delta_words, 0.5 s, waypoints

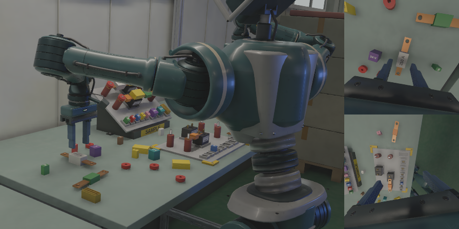R 253 219 1532, 0 100 1, 96 0 -27, 110. L -261 411 1239, 1 100 0, -54 1 -84, 48. Base. Camera 480, 2 24 97, 100 -7 0

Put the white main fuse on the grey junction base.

R right 0 tipaway 0 L left 2 down 52 near 1 cw 1 tipleft 1 B500500500
